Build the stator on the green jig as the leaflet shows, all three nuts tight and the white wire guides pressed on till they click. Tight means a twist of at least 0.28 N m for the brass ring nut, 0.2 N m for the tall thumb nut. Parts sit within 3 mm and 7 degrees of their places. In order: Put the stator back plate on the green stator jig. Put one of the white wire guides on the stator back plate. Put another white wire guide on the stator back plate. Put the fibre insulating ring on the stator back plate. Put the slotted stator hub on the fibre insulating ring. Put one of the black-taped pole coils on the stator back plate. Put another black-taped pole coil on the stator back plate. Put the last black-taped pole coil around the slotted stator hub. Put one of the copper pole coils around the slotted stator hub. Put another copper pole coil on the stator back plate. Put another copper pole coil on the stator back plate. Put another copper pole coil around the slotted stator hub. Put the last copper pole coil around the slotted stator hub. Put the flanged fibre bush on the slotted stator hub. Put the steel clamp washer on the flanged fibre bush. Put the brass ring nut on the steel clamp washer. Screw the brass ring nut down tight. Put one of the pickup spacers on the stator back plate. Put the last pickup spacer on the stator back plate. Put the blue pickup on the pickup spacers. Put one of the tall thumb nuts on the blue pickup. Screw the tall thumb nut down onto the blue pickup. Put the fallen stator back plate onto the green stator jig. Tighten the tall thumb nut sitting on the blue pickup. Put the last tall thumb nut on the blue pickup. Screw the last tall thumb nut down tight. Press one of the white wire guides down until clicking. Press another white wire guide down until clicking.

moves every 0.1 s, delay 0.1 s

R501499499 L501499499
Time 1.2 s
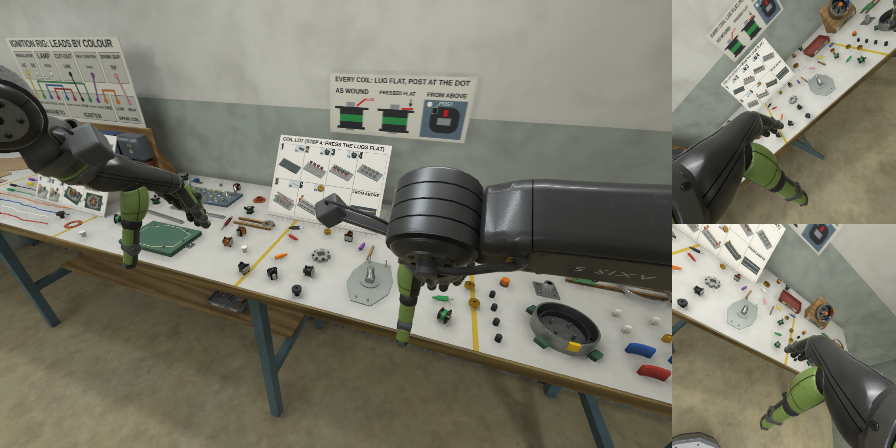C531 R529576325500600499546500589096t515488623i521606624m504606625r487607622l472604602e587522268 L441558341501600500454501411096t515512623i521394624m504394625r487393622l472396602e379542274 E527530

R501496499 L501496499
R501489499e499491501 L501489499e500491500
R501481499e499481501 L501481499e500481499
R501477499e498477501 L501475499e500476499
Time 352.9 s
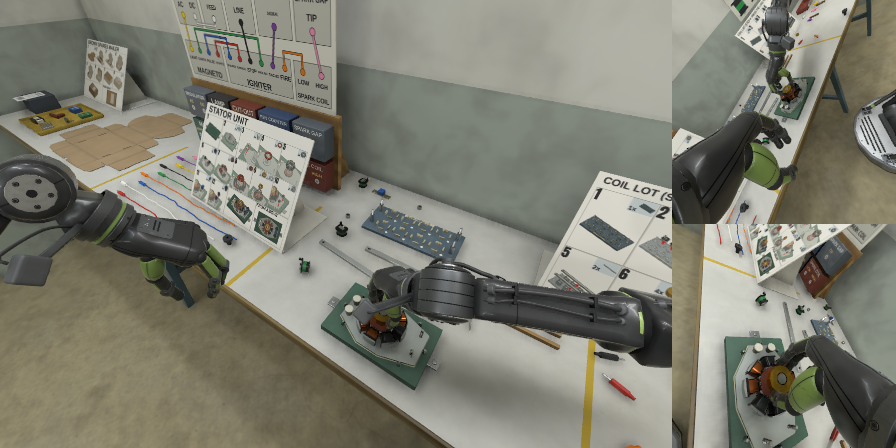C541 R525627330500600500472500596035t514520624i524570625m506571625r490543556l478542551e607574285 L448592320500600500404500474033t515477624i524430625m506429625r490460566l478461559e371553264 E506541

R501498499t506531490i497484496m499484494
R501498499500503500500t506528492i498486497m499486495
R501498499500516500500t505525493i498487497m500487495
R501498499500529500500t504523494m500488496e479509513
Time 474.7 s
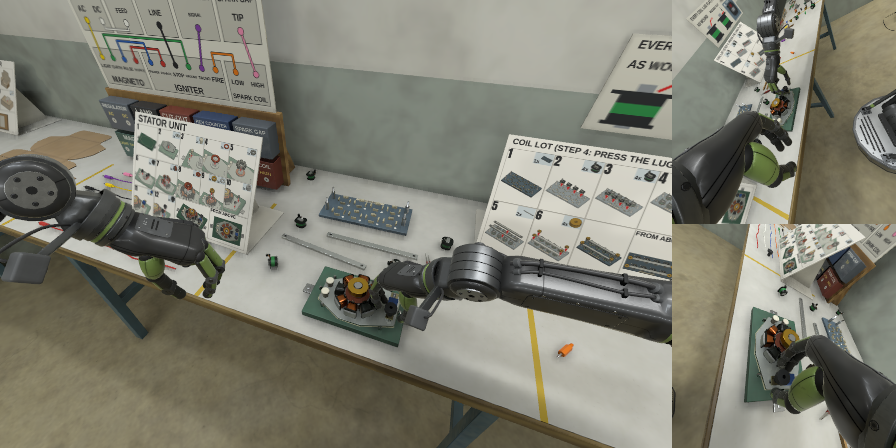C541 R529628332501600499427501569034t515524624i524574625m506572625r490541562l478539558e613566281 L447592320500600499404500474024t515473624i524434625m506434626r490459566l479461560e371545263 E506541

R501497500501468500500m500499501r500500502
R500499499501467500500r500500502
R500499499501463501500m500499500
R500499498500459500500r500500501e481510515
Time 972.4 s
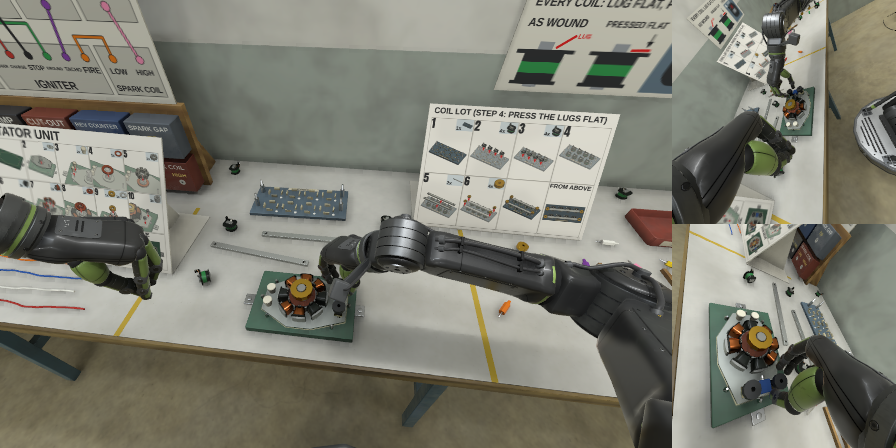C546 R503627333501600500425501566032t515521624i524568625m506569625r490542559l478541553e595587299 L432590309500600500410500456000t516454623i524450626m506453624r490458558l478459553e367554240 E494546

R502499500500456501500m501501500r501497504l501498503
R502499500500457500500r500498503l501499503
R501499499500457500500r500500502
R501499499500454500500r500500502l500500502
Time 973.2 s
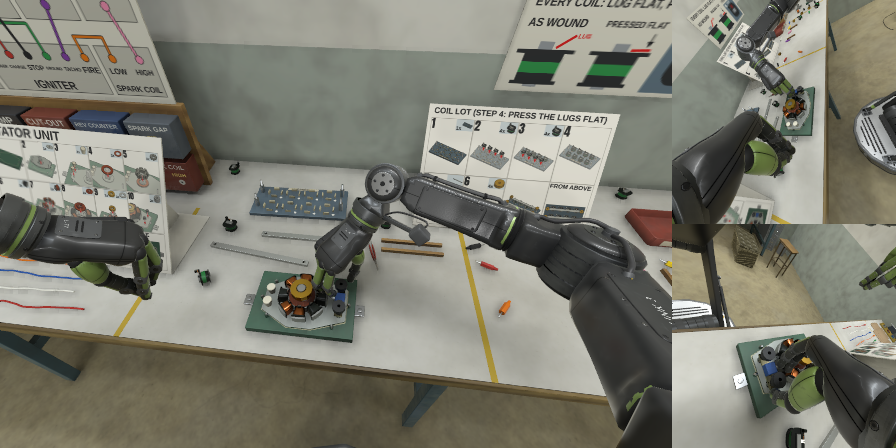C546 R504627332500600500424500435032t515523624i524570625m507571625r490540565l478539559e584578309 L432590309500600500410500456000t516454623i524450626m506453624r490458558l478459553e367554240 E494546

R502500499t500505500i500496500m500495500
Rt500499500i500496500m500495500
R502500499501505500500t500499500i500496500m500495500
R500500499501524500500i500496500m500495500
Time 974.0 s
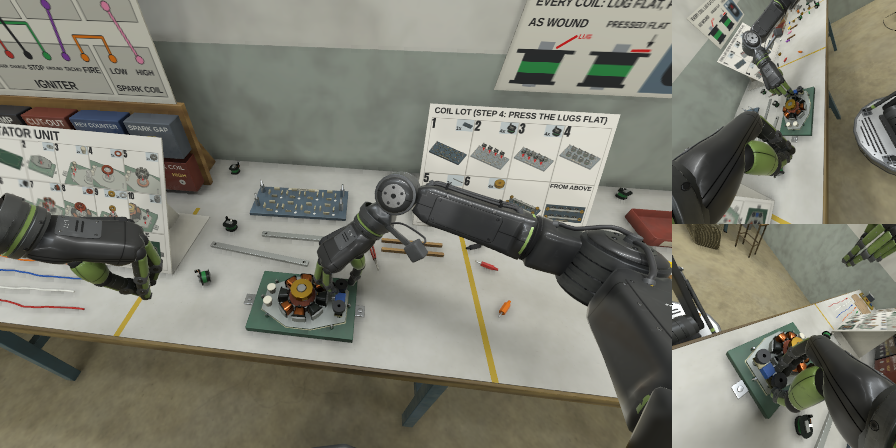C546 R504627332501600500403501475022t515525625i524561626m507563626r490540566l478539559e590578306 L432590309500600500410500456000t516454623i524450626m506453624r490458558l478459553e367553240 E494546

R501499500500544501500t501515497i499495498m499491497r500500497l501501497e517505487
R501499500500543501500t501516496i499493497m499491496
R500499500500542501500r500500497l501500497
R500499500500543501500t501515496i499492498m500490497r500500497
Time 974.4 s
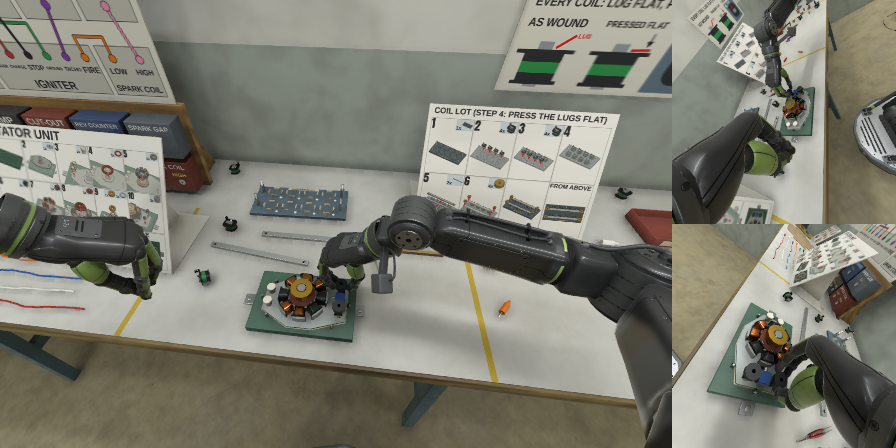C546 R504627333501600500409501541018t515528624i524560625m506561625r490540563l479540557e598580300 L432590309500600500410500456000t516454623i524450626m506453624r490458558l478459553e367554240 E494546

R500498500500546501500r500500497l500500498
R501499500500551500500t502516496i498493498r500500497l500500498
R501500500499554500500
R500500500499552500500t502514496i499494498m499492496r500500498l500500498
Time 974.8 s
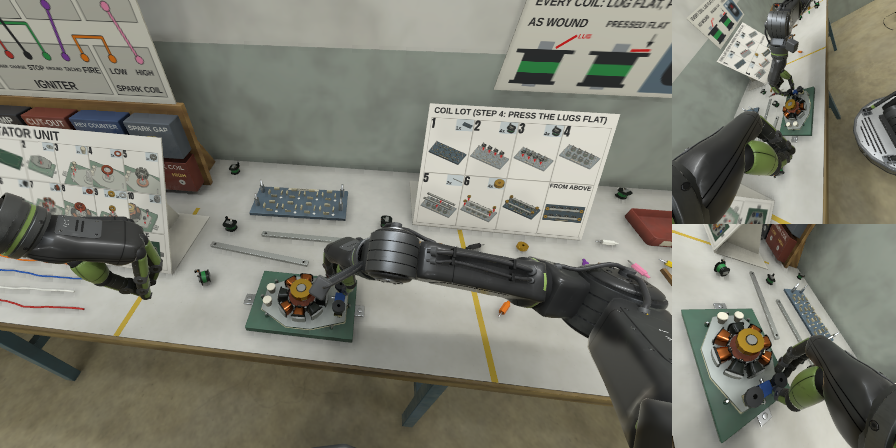C546 R504627333500600500459500591018t514528624i524560625m506561626r491540559l479540554e592588300 L432590309500600500410500456000t516454623i524450626m506453624r490458558l478459553e367554240 E494546

R500499499500534500500t501506499i500498500m500497499r500501500l500501500
R500498499500510499500t500499500i501501500m500501500r500500501l500500501
R500498499500482499500t501497500i500503500m500503500
R500498499500459499500t501496500i500505500m500504500e535480497
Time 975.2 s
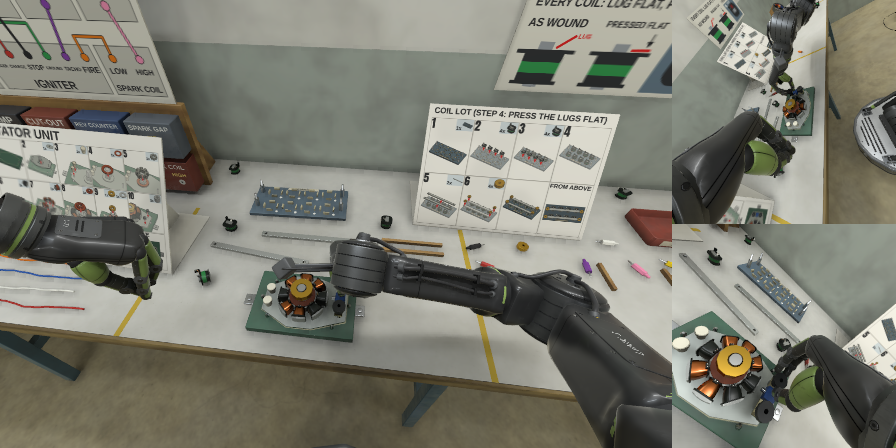C546 R504627333500600500493500600021t513526625i524560625m506563626r491540559l479540554e580595301 L432590309500600500410500456000t516454623i524450626m506453624r490458558l478459553e368554240 E494546

R501499498500449499500t501494499i500509500m500510499r500500502l500500502
R502498498500447500500t501496500m500507499r499500504
R501499498500450500500t501501500m500503499e525471500
R501499499501454500500r500501503l500500502
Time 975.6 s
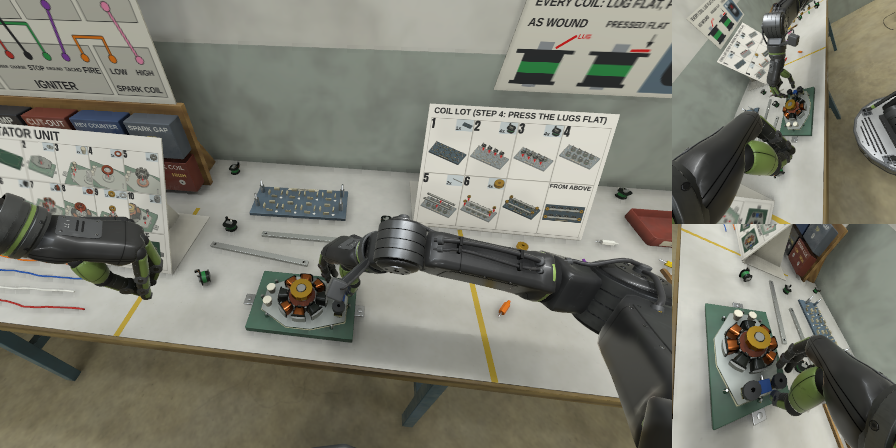C546 R503627333501600500427501569035t515520624i524569625m506571625r490539562l479540556e594586300 L432590309500600500410500456000t516454623i524450626m506453624r490458558l478459553e367554240 E494546

R501498500501457501500i499501500r500500502
R501499499500458501500r500500502l500500502
R502499499500457500500l500500502
R502499499500454500500
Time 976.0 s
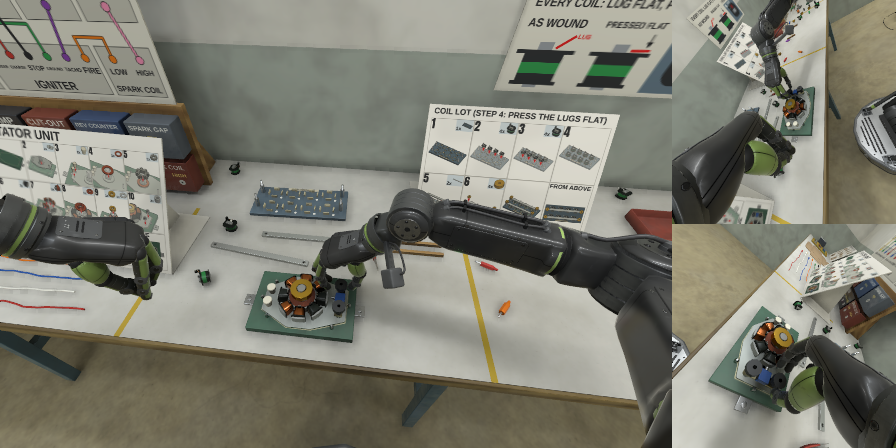C546 R504627332501600501400501509032t515523624i523570625m506571625r490540565l478540558e597577302 L432590309500600500410500456000t516454623i524450626m506453624r490458558l478459553e367554240 E494546

R501499499499452500500
R501499499500449500500
R501499499500448500500t500502500i500498500m500498500
R501500498500463500500t500505500i500495500m500495500
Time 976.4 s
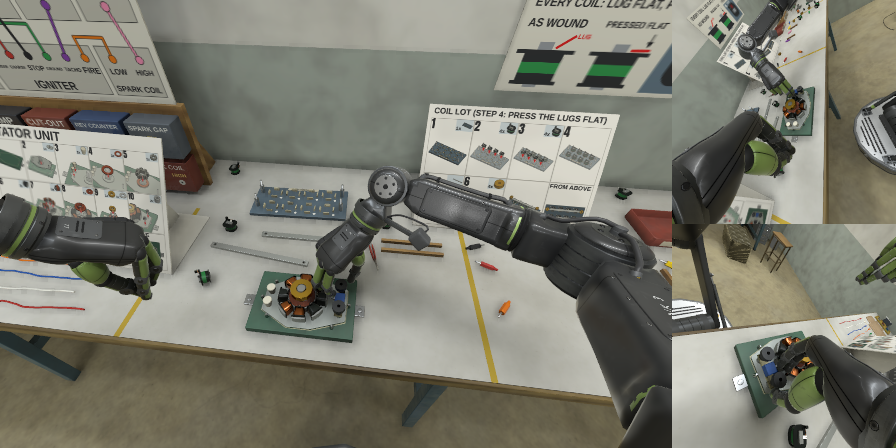C546 R504627332500600500421500439032t515523624i523570625m506571625r490540565l478540559e586577308 L432590309500600500410500456000t516454623i524450626m506453624r490458558l478459553e367554240 E494546

R501501498500484500500
R502501499t500499500i500495500m500495500
R502500499500502499500i500495500m500495500
R501500499500518499500t500499500i500495500m500495500
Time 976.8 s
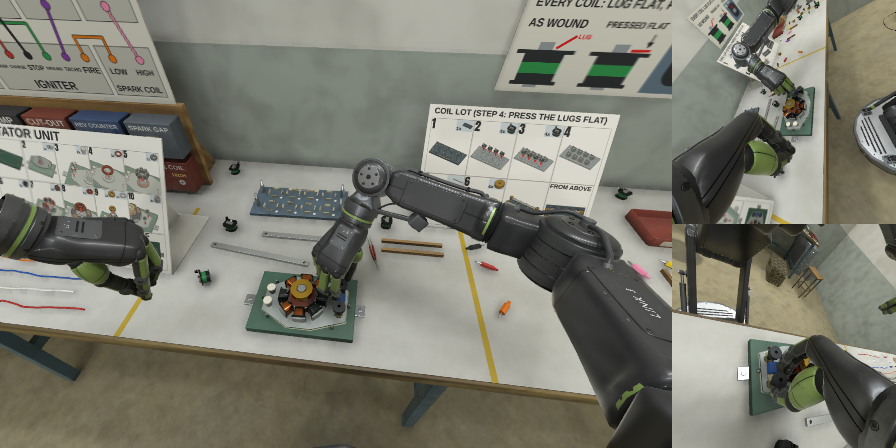C546 R504627332500600500437500422024t515525625i523564625m506565625r490540565l478540559e578577311 L432590308500600500410500456000t516454623i524450626m506453624r490458558l478459553e367554240 E494546

R500499500500539500500i500495500m500495500e532501488
R501499501500549501500m500499500
R501499501500550501500t500506499i500499499m500498499
R501499501500547501500t501513497i499497498m500495497r500501498l501500498
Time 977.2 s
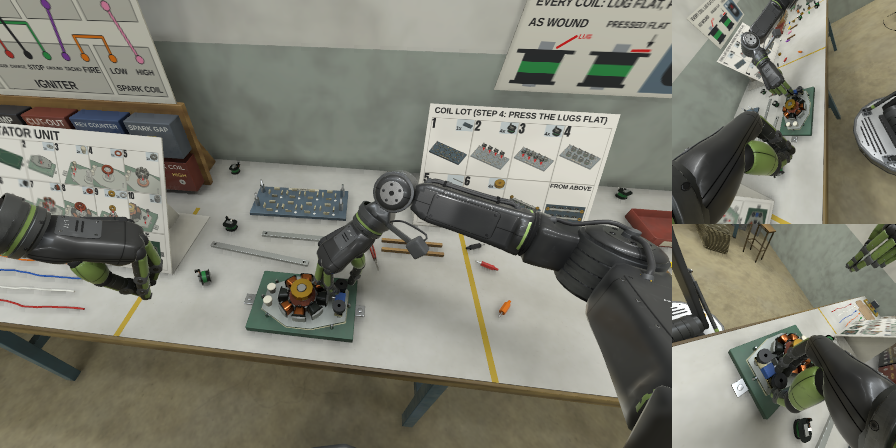C546 R504627332501600500405501469022t515524625i524560626m506562626r490540565l478540559e589577307 L432590309500600500410500456000t516454623i524450626m506453624r490458558l478459553e367554240 E494546

R501499501500544501500t501517495i499494497m500492496r500500497
R500498500500542501500t501514496r500500497l501500497e513505489
R500498500500542500500i499493498r500500497
R501499500500542500500r500500497l500500498
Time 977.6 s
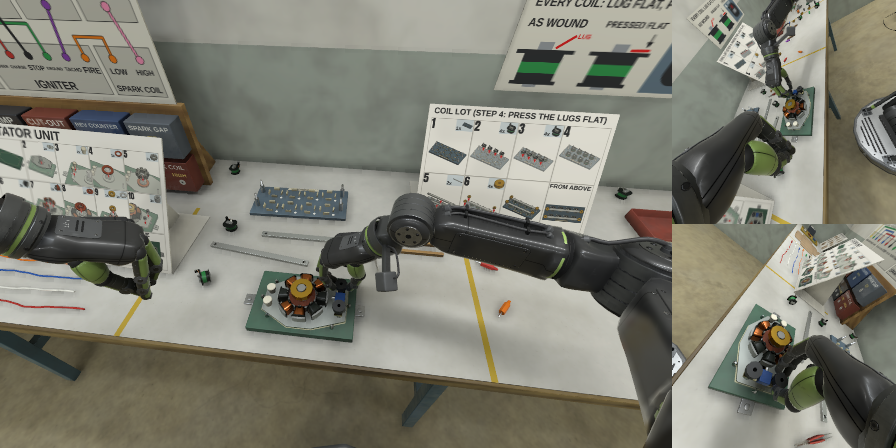C546 R504628332501600499406501535018t516528624i524559624m507562625r490540562l479540556e598578301 L432590309500600500410500456000t516454623i524450626m506453624r490458558l478459553e367554240 E494546

R501499500500544501500r500500497l500500498
R501499500500549501500r500500497l500501498
R501499501500553500500
R501499501500554500500r500501498l500501498
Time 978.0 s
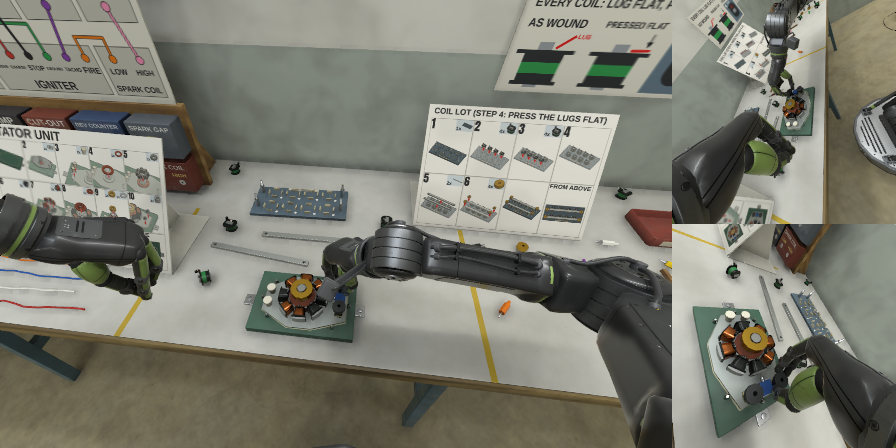C546 R504627333500600499452500587018t515528624i524559625m507562625r490540559l479540554e594586300 L432590309500600500410500456000t516454623i524450626m506453624r490458558l478459553e367554240 E494546

R501499500500544500500e461517508
R501499499500522499500
R501499499500506499500r499501499l500501499
Rt502511498i499496499
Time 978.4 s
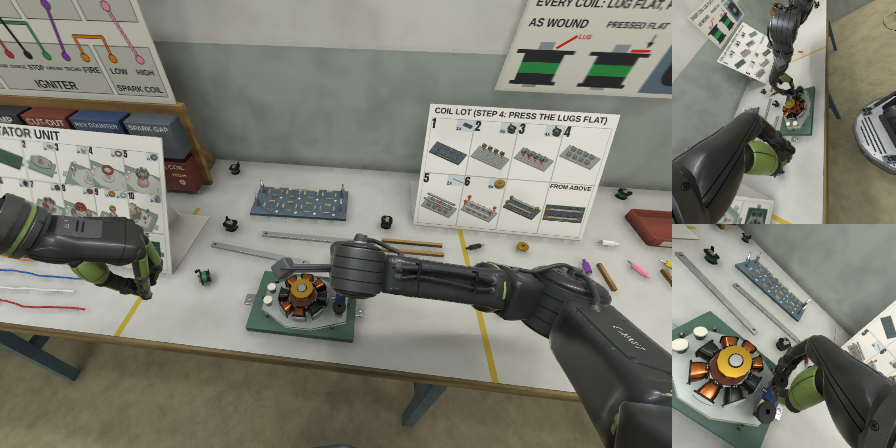C546 R504627333500600500500500600017t515528624i524559625m507562625r490541557l478541552e581593303 L432590309500600500410500456000t516454623i524450626m506453624r490458558l478459553e368554240 E494546

Rt502508498i499497499m499494497r500501499
Rm499494498r500502499l500500499
hold
Rt501509498
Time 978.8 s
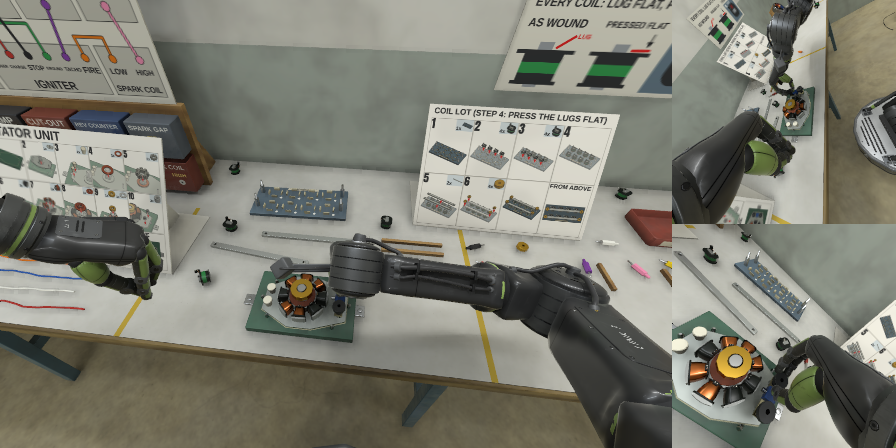C546 R504627333500600500500500600018t515527624i524559625m506562625r490543556l478542551e580593303 L432590309500600500410500456000t516454623i524450626m506453624r490458558l478459553e368554240 E494546

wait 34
Rt500508498
hold
hold
hold
hold
hold
hold
hold
hold
hold
hold
R501498499500499500500t500505499i499498499m500496498
R501497499500494500500t500501500i500499500m500499500
R501497499500475500500t500498500i500502500m500502500
R500498499500456500500t500496500i500504500m500504500
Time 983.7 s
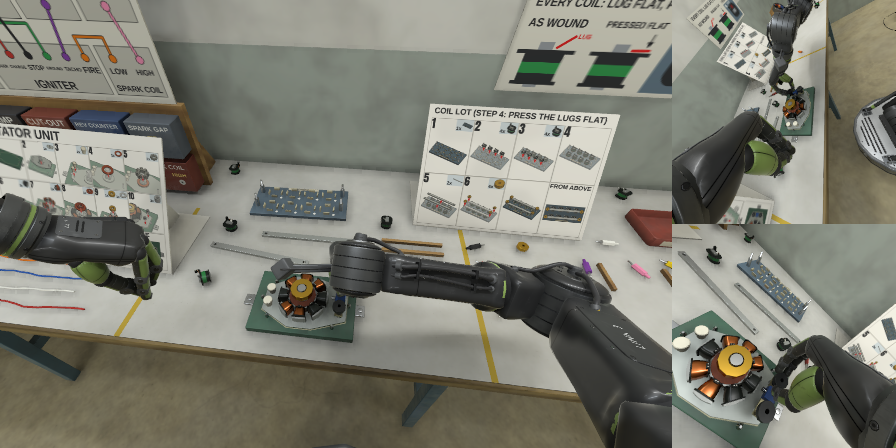C546 R504627333500600500496500600019t515527624i524560625m506563625r490543556l478542551e581592303 L432590309500600500410500456000t516454623i524450626m506453624r490458558l478459553e368554240 E494546

R501498499501449500500t499495500i500509500m500507500r500499501l500499501e539475494
R501498499501448500500i500508500m500506500r500499502
R501498499500451501500t500500501r500498506l501498505e522472500
R501498499500455501500t500501500r500499504l501499504
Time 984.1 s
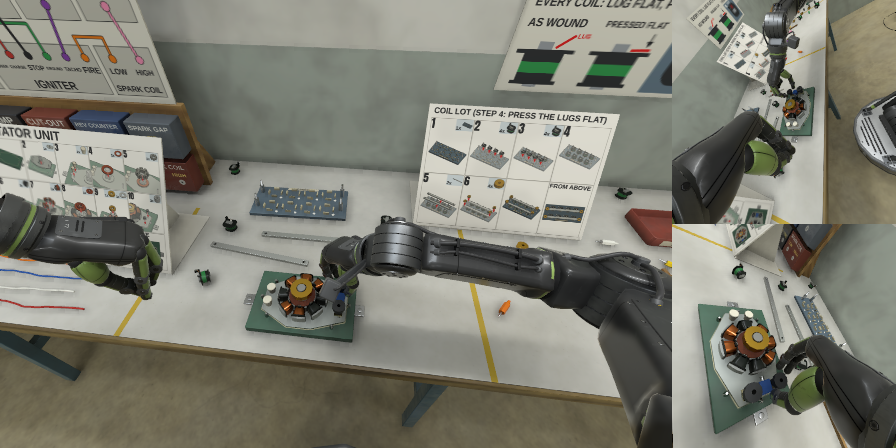C546 R503627333502600500431501572032t515522624i524568625m506569626r490542557l478541551e595583301 L432590309500600500410500456000t516454623i524450626m506453624r490458558l478459553e367554240 E494546

R501498500501458501500r500497504l501499506
R501498500501459501500r500499505
R501498499500458501500l501499503
R501499499500456500500i500501500
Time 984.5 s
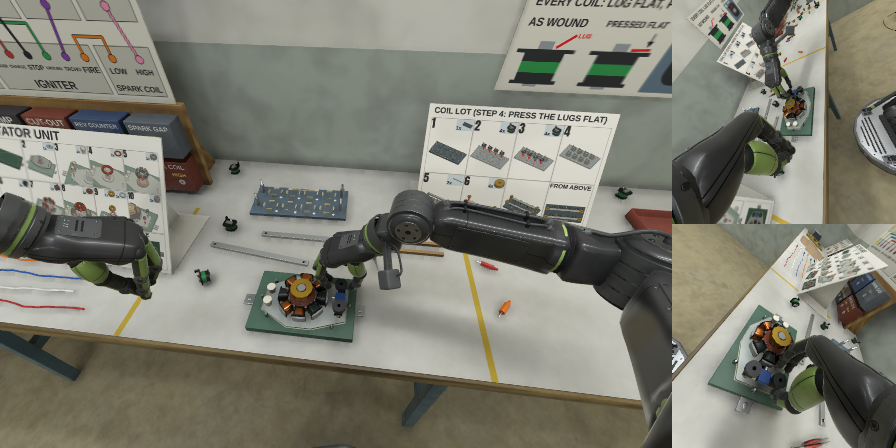C546 R504627333501600500401501515032t515523624i524570625m506571625r490539563l479539558e598575303 L432590309500600500410500456000t516454623i524450626m506453624r490458558l478459553e367554240 E494546

R501499499500453500500l500500501
R501500498500450500500
R501500498500449500500t500502500i500499500m500497500
R501499499500464500500t500505500i500496500m500495500
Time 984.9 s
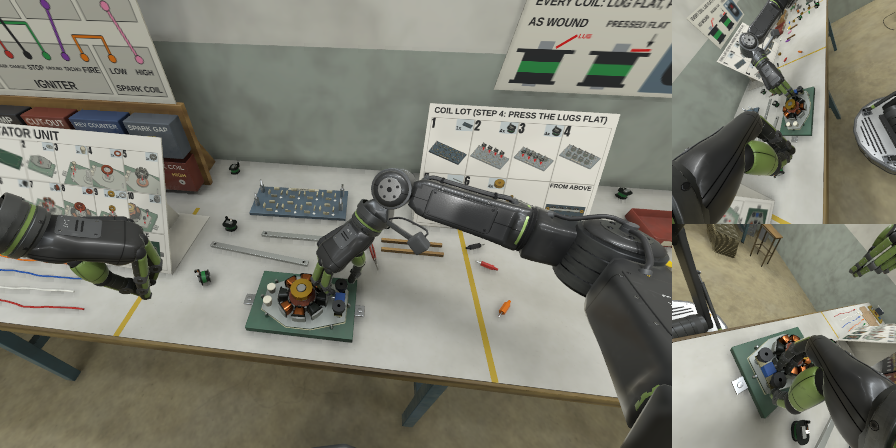C546 R504627332500600500415500447033t515523624i524570625m506571625r490540566l479539560e586575309 L432590309500600500410500456000t516454623i524450626m506453624r490458558l478459553e367553240 E494546

R501500499501484500500m500495500
R502501499501497499500t500499500i500496500m500495500
R502500498500502499500i500496501m500495500
R501500499500518500500m500495500e515499495
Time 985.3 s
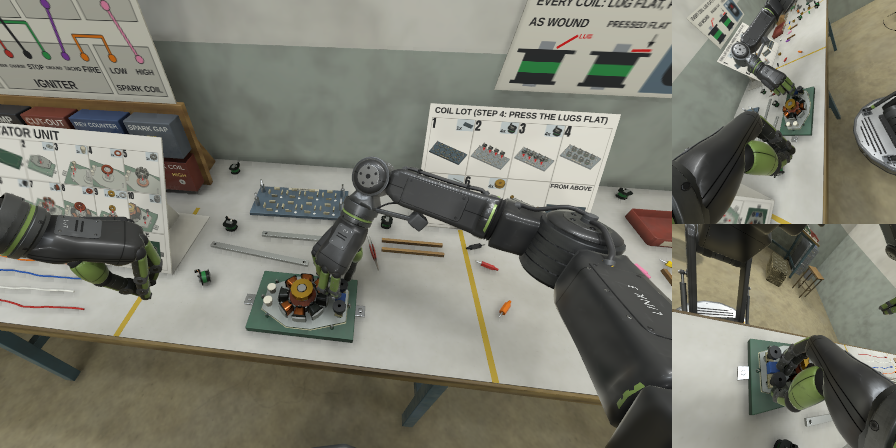C546 R504627332500600500437500422025t515525624i524566625m506565626r490540566l479539560e578575312 L432590308500600500410500456000t516454623i524450626m506453624r490458558l478459553e368553240 E494546

R500500500500539500500i500495500m500495500
R501500501500549500500i500494500m500494500
R501499501500551501500i500494500m500500499
R501499500500547501500t500504499i499499499m500497498e529495486
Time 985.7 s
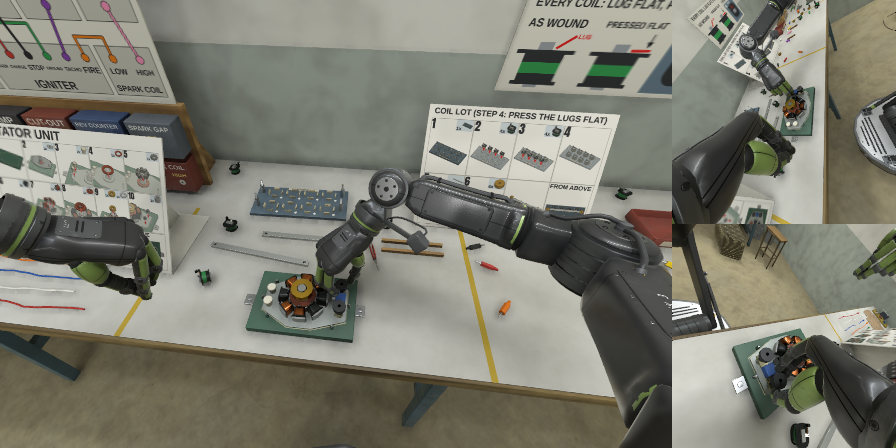C546 R504627332501600500408501460022t515524624i524560626m506561627r490540566l479539560e589576308 L432590309500600500410500456000t516454623i524450626m506453624r490458558l478459553e368554240 E494546

R501499500500543501500t501510498i499497498m500494497r500501499l500500498
R501499501501541501500t501515497i499495498m500491497r500500497l501500497e514504489
R501499500501540501500t501515497i499493498m500490496
R501499500500540501500m499489496r500500497l501501497
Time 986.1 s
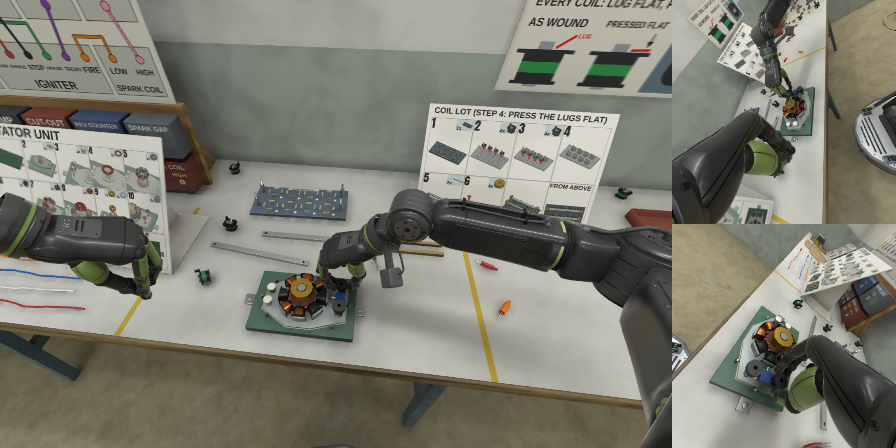C546 R504628332501600500404501526018t515526624i524559625m506561626r490540564l479539558e598575302 L432590309500600500410500456000t516454623i524450626m506453624r490458558l478459553e367554240 E494546

R501499500500542501500r500500497
R501499500500548500500r500500497l500500498
R501499500499553500500m500489495r500500497l500500498
R501500500499554501500
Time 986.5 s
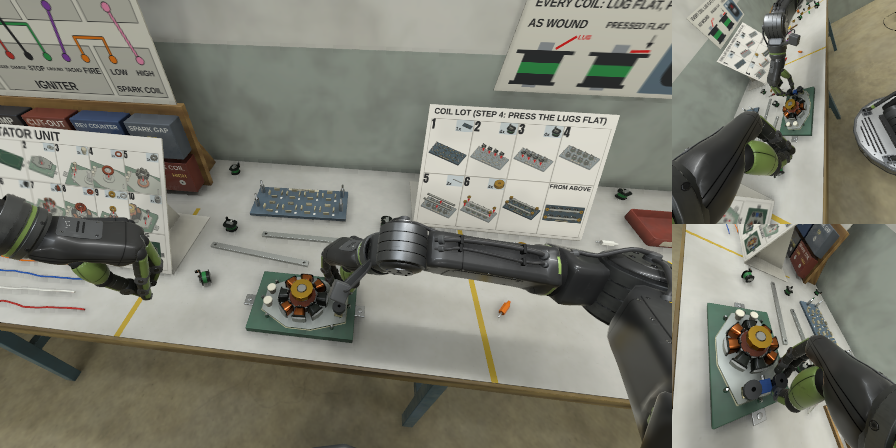C546 R504628333500600500440500580017t515527624i524558625m506561626r490540561l479540555e595583301 L432591309500600500410500456000t516454623i524450626m506453624r490458558l478459553e367554240 E494546

R501499500500546500500t501509498i499496499m500492497e461518509
R501498499500524499500t500502500i500499500m499498500r500500501l500500501
R500498499500498499500t500499500i500502500m499502500
R500498498500472499500t501497500i500504500m499504500
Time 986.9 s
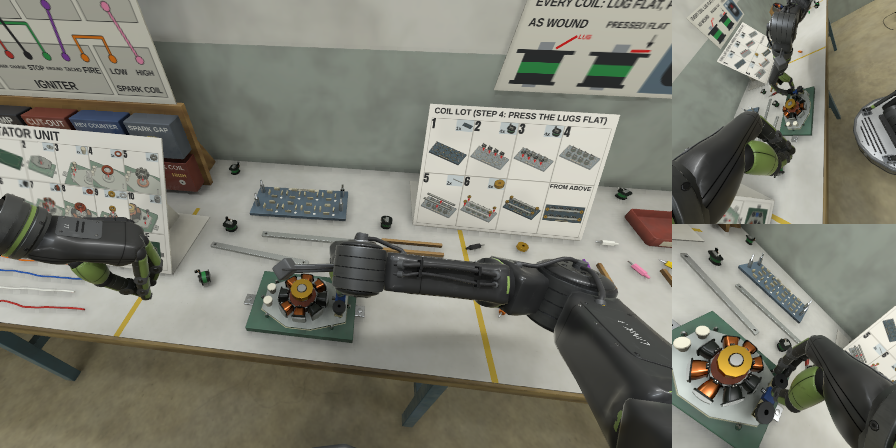C546 R504627333500600500498500600019t515526624i524558625m506561627r490540559l479540554e581590304 L432590309500600500410500456000t516454623i524450626m506453624r490458558l478459553e368554240 E494546

R501498498500454499500t501495499i500510500m500509499r500500501l500500501
R502498498501448500500t500494500i500510500m500509499r500500502l501499502e538474493
R501499498500448501500t500499500i500507500m501505499r500501503l501499504
R500499499500452500500t500502500r500501503e519471501
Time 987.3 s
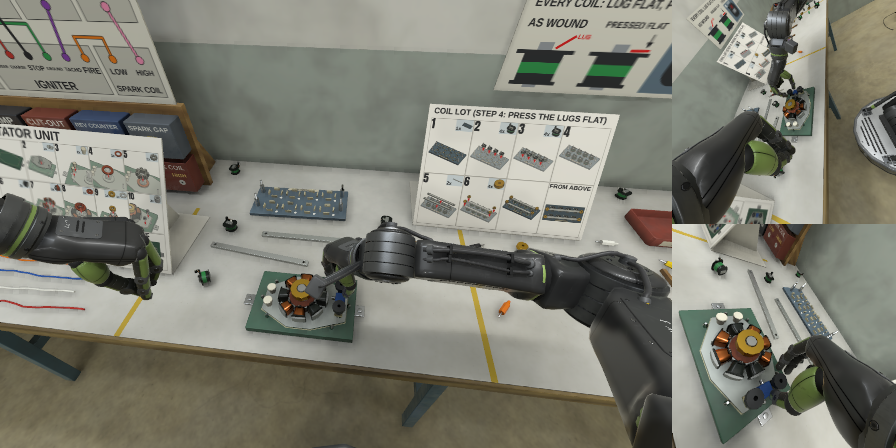C546 R504627333501600500444501583032t515521624i524567625m505570626r490540561l479540555e594583302 L432590309500600500410500456000t516454623i524450626m506453624r490458558l478459553e367554240 E494546

R500498499500457501500t500503500r500500502
R501498500500460501500r500500502l500500501
R501498500500461501500l500500501
R501498499500460501500r500500502
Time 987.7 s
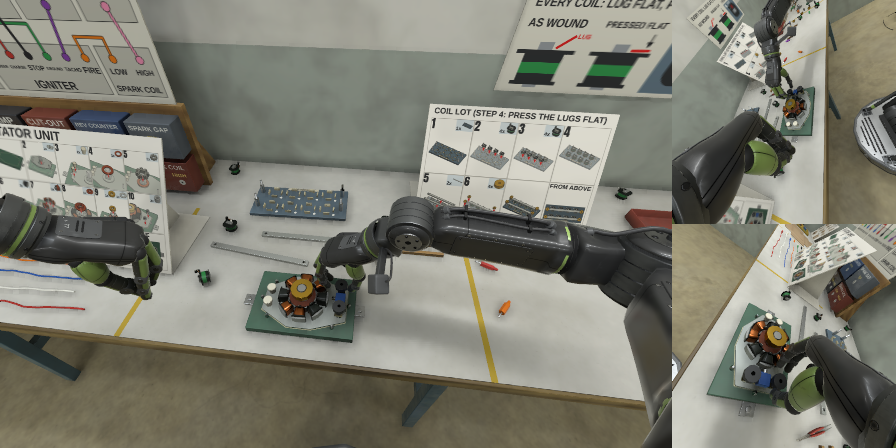C546 R504627332501600500404501529033t515523624i524570625m506571625r491540564l479539559e598573303 L432590309500600500410500456000t516454623i524450626m506453624r490458558l478459553e367554240 E494546

R501499499500457500500
R501500499501454500500
R501499499501450500500
R502500498500449500500t500502500i500498500m500497500
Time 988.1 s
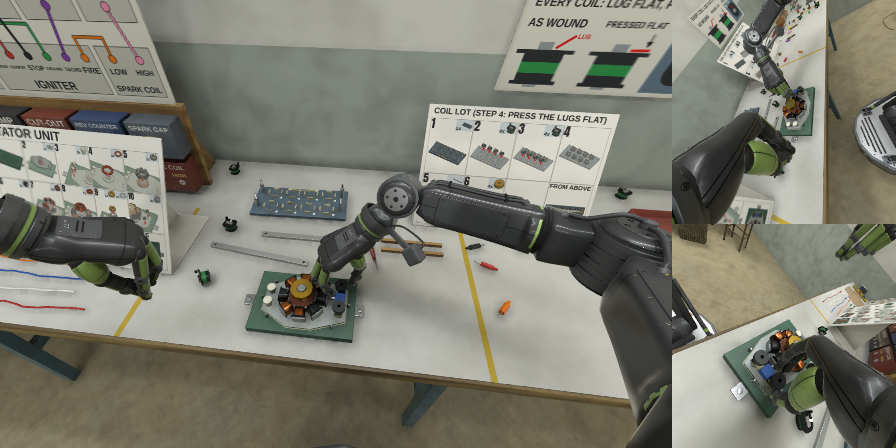C546 R504627332501600500407501464032t515523624i524570625m506571625r491540566l479539559e590573308 L432590309500600500410500456000t516454623i524450626m506453624r490458558l478459553e367554240 E494546

R501500499500463500500t500505500i500495500m500495500
R501500499500484500500m500495500
R502500499t500499500i500495500m500495500
R502500499500503500500i500495500m500495500
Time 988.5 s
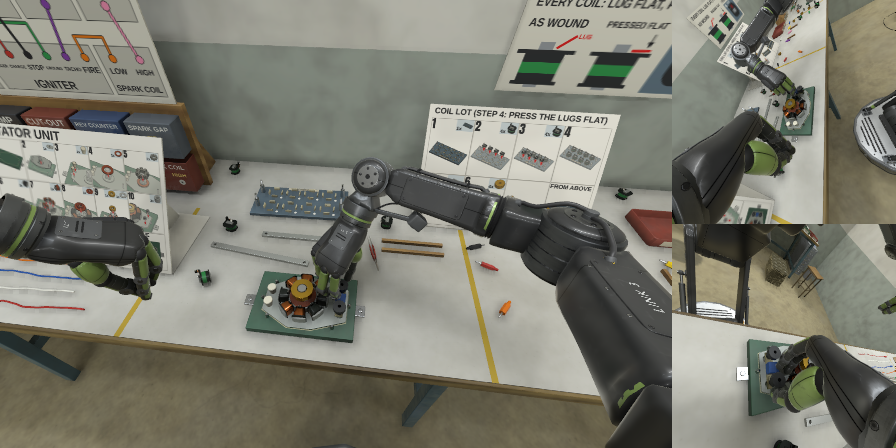C546 R504627332500600500437500422026t516525625i524566625m506566625r491540566l479539559e579574312 L432590308500600500410500456000t516454623i524450626m506453624r490458558l478459553e368553240 E494546

R501500500500519500500i500495500m500495500e515500495
R500500500501539500500i500495500m500495500
R501499500500548500500i499500500m500495500
R501499501500548501500t500503500i499499500m500498499e533496485
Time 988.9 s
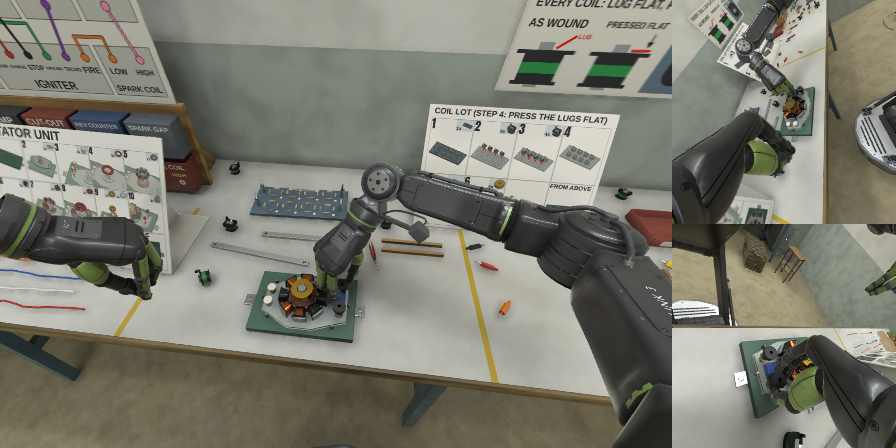C546 R504627332500600500417500444022t515524624i524560625m506561626r491540566l479539559e586574310 L432590309500600500410500456000t516454623i524450626m506453624r490458558l478459553e368554240 E494546

R501499501500546501500t500509498i499496498m500496497r499500498l500500499
R501499500500541501500t501515497i499493498m499493496r500500497l500500497
R501499499500538501500t502515496i499492497m499492496r500500497l501500497e514503490
R501498499500539501500t502515497m499491497r500500497l501501497
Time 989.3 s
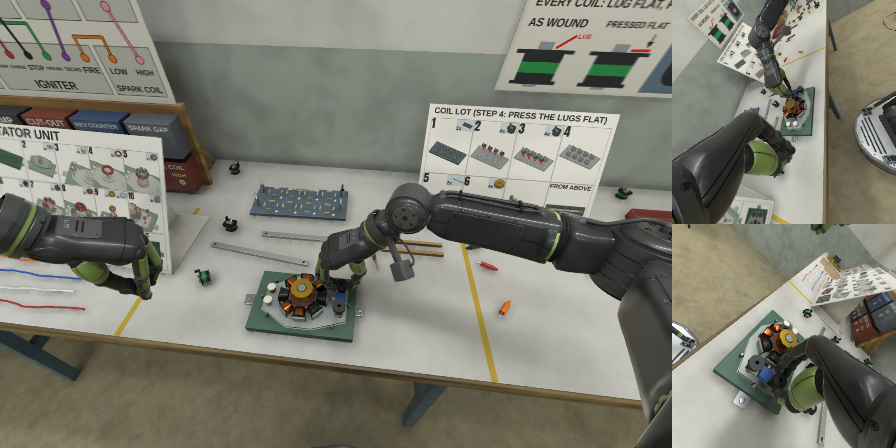C546 R504627332501600500400501509019t514526624i524559625m506560625r490540564l479539558e597572304 L432590309500600500410500456000t516454623i524450626m506453624r490458558l478459553e367554240 E494546

R500499499500540500500i498492498r500500497
R500499499500541500500r500500497l500500498
R500499499499547501500t503515496r500500497l500500498
R500499500499552501500
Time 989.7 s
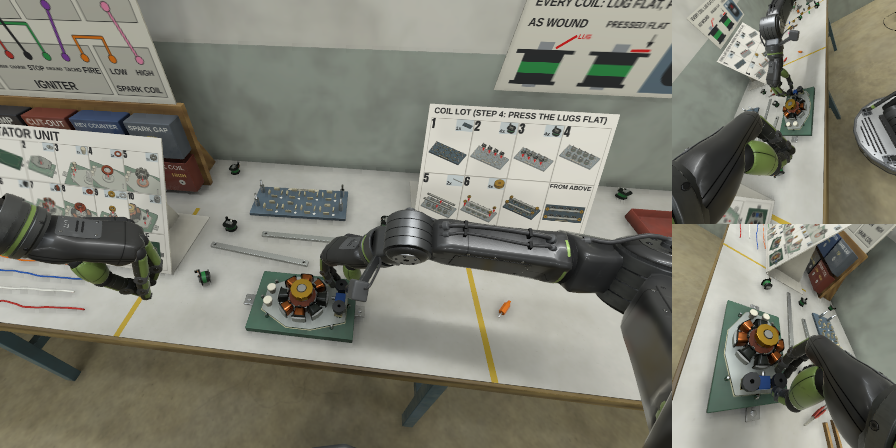C546 R504627333501600500423501564018t514527624i523559626m506560626r490540561l479540555e598577302 L432590309500600500410500456000t516454623i524450626m506453624r490458558l478459553e367554240 E494546

R500500499500554500500i499492497r500501497l500501498
R500500499500550500500e457520510
R500500499500531500500
R500500498500511499500r499501499l500501499
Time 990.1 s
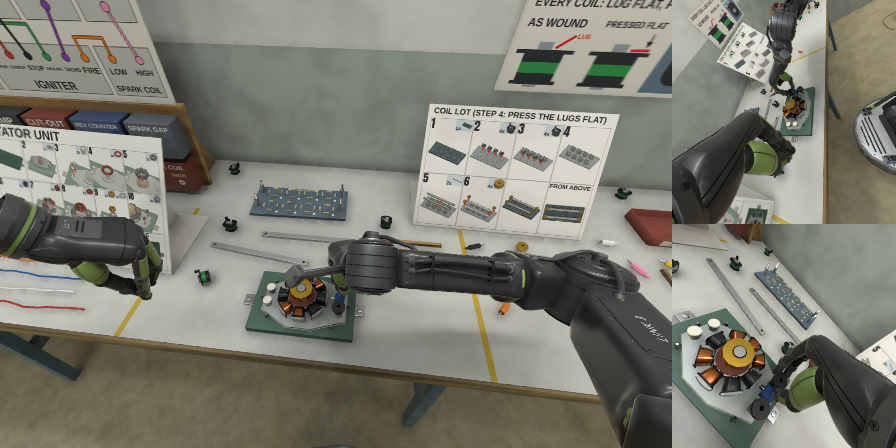C546 R504627333499600500490500600018t514527624i524558625m505560626r490541557l479540552e584587305 L432590309500600500410500456000t516454623i524450626m506453624r490458558l478459553e367554240 E494546

hold
hold
Rt504516496r500501499
hold
